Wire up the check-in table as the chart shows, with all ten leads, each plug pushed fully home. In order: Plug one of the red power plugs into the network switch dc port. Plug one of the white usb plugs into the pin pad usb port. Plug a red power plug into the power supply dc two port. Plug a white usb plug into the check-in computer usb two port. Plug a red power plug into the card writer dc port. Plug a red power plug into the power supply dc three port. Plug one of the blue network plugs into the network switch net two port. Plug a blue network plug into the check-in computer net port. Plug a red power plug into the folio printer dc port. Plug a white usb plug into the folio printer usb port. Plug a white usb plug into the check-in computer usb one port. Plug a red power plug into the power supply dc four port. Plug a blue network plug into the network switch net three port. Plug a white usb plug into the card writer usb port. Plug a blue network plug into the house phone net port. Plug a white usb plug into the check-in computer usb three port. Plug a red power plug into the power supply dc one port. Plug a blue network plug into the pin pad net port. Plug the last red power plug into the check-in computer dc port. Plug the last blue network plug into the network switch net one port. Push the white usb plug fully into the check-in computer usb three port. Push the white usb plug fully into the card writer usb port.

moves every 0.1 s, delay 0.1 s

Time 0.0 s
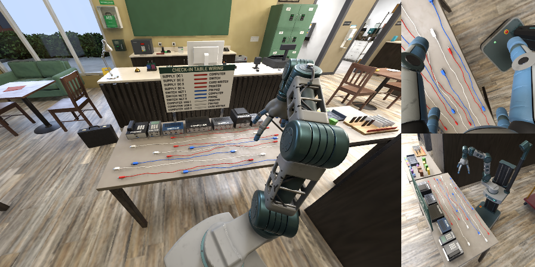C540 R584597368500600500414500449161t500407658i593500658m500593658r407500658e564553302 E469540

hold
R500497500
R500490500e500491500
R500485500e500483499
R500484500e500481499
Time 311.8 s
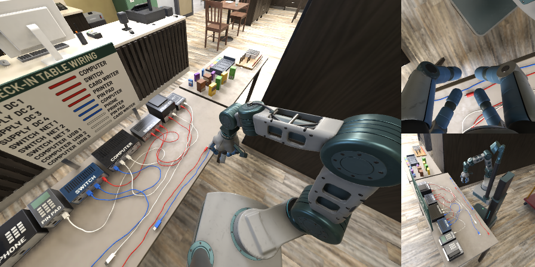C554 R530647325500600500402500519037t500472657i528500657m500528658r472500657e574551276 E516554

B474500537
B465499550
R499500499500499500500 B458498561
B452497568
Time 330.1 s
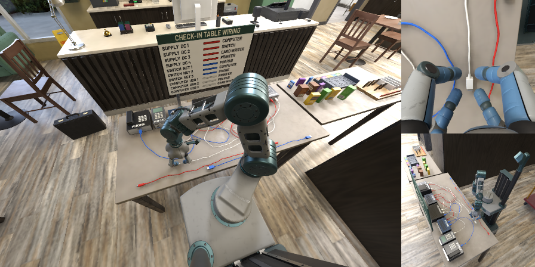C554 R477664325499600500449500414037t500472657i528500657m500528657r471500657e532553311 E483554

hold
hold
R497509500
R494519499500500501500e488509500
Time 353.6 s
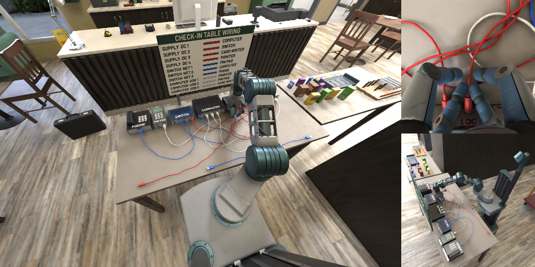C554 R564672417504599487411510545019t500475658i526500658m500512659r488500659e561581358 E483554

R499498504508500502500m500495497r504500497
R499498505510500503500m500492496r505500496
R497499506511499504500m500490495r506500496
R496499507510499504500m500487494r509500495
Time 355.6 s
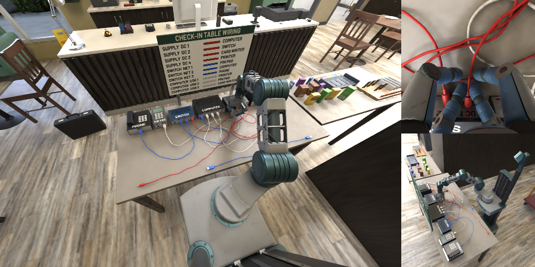C554 R563672418498600506411496546032t500473658i527500658m500523657r477500657e566576349 E483554

Rm500509500r492500500
R499500499m500499501r501500501
R500500498m500495502r505500502
R501499498m500495501r504500501
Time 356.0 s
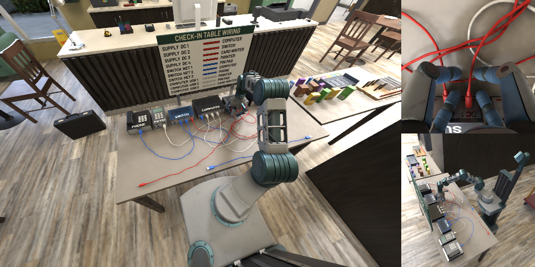C554 R563672418498600506411496546040t500472658i528500658m500531658r470500657e566576349 E483554

R501498497m500497500r502500500
R502493495
R502487491
R499484483500499500500
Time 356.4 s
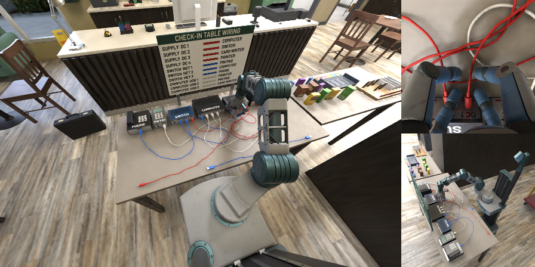C554 R564670416498600506411496546037t500472658i528500658m500528658r472500657e567574346 E483554

R493486472500496500500
R487489460499489500500
R482494450499480500500
R480497445498473500500
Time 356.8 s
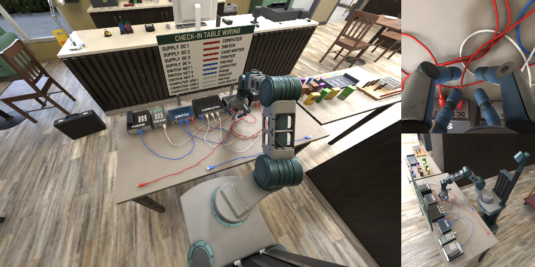C554 R559665400498600506405496531037t500472658i528500658m500528658r472500657e567564333 E483554

R479499443498470499500
R478499443498470499500
R477499442498470499500
R477500442498470499500
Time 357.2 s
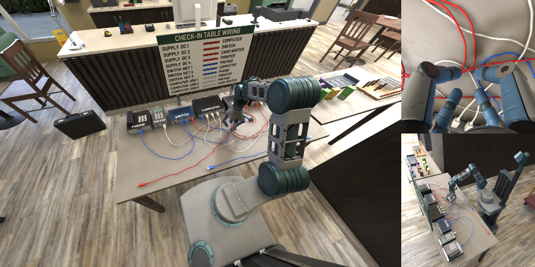C554 R551664378497600503400498493037t500472658i528500658m500528658r472500657e565556317 E483554

R477500443498470499500
R476500443499470500500e498491465
R476500443499470500500e499492465
R476499443499471499500e499492468
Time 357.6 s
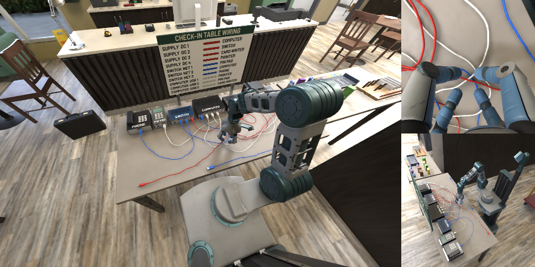C554 R541664354498600502413499451037t500472658i528500658m500528658r472500657e564551301 E483554

R476499446499471499500e501492472
R478500450499474499500e502494478
R481500457499477499500e502496484
R484500466499482499500e502498489
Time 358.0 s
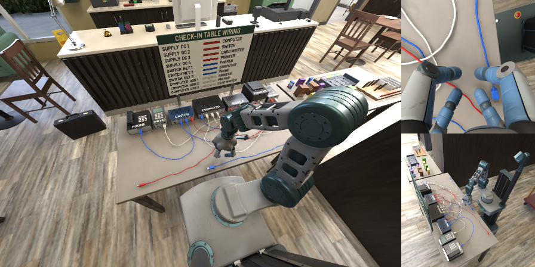C554 R531664332499600501439500421037t500472658i528500658m500528658r472500657e565548291 E483554

R488500474499486499500
R492500483499491500500
hold
R499500499
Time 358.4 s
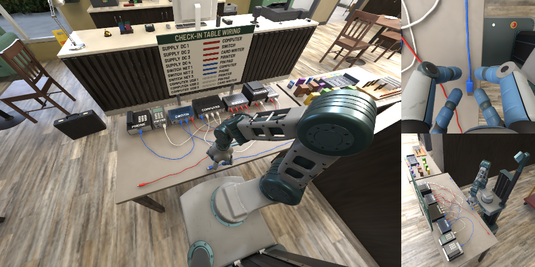C554 R527664322500600501455501411037t500472658i528500658m500528658r472500657e565548288 E483554

hold
hold
R497510499t500503499i496500499m500496499r503500499
R495519498499501501500t500508496i488500495m500488495r512500495
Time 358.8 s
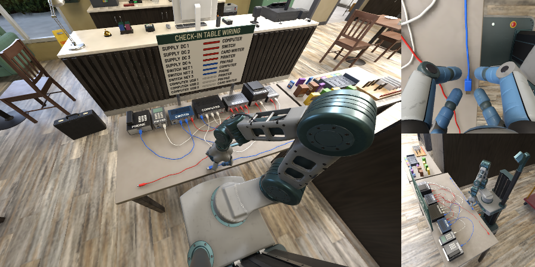C554 R527664322500600500454500411037t500472658i528500658m500528658r472500657e564548290 E483554

R494521498t500503498i495500498m500495498r505500498
R496518499500501501500t500507497i488500495m500488495r512500495
R498515499t500511496i484500492m500484492r516500492
R499511499500500501500t500511495i483500491m500483491r516500491
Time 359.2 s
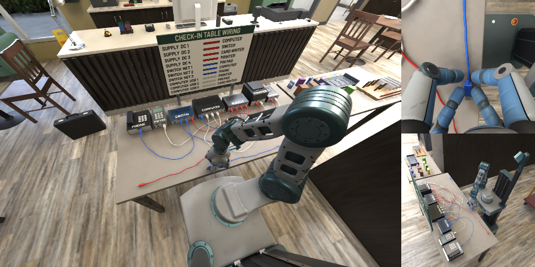C554 R525673321499600499453499412019t500479654i517500654m500517654r482500653e558550295 E483554

R500505500t500494503i507500504m500507504r493500504
R501503500t500489506i515500507m500516508r485500508
hold
Rt500496502m500517509r484500508
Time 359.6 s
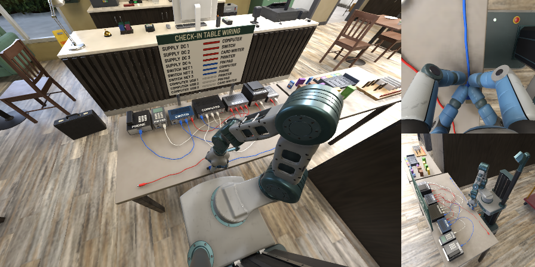C554 R524674321498600499453498412020t500476657i522500656m500515652r486500652e558550296 E483554

Rt500493500i509500501m500524508r477500507
R500497500t500487500i514500501m500519502r483500502
R500493500m500510499r489500499
R500494500i508500500
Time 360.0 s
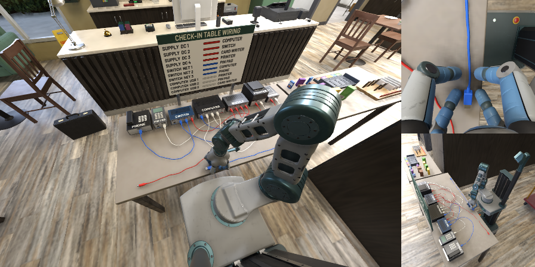C554 R525674321498600499454499411052t500467657i532500658m500537659r465500659e558550295 E483554

Rm500499499r499500499
hold
R500501500
R500503500
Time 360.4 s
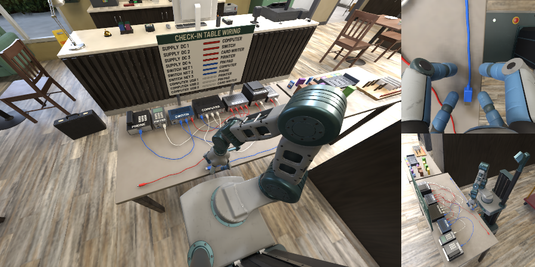C554 R525673321498600499454499411056t500463658i538500657m500538658r462500657e558549295 E483554

R500504500
R500504500
R500503500
hold
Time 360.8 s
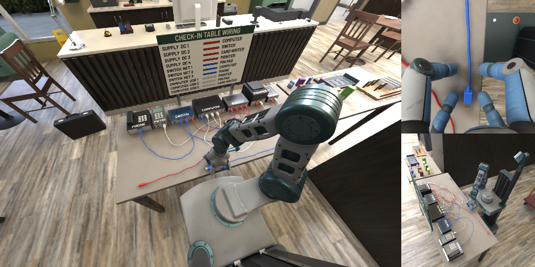C554 R525675321498600499454499411056t500463658i538500657m500538658r462500657e557550296 E483554

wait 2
Rm500494501r506500501
hold
Rm500494501r506500501
Rm500494501r506500501
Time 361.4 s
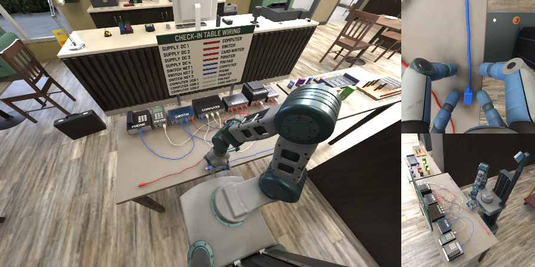C554 R525675321498600499454499411052t500463658i538500657m500533659r467500658e557550296 E483554

Rm500494501r506500501
Rm500493500r506500501
Rm500491499r508500500
Rm500491498r509500498
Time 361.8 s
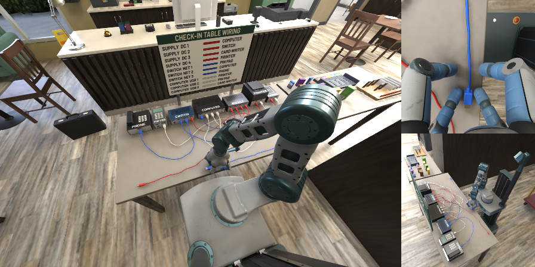C554 R525675321498600499454499411045t500463658i538500657m500526659r474500659e557550296 E483554

hold
hold
hold
Rm500506499r494500499
Rr494500499
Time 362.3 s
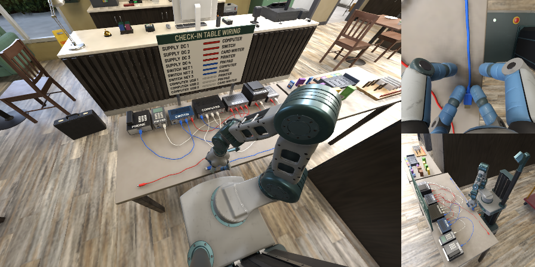C554 R525675321498600499454499411038t500463658i538500657m500519657r480500657e557550296 E483554

Rr493500500
Rm500506501r494500501
hold
hold
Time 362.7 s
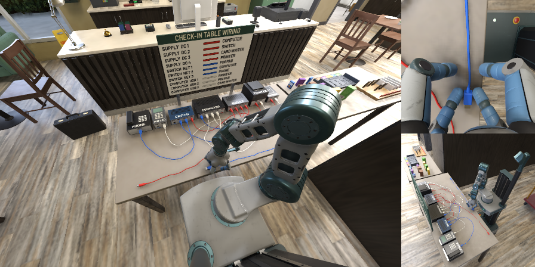C554 R525675321498600499454499411045t500463658i538500657m500526657r473500657e557550296 E483554

Rm500502500r499500500
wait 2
R502488501t500505500i495500500m500499500
R505476502m500499500
R505473501500500499500t500505500i495500500
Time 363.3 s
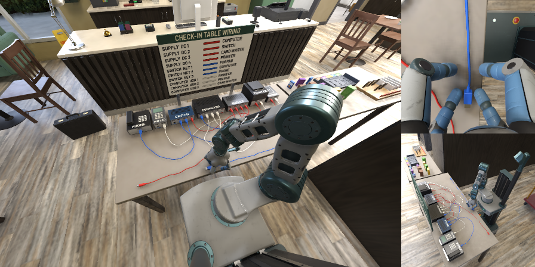C554 R525671321498600499454499411044t500465658i536500657m500528658r472500658e562548293 E483554

R504478501500500498500t500505500i495500500
R502487501t500505500i495500500
R501496500500500499500t500502499i496500499m500496499r504500499
Rt500506497i490500496m500489496r511500496
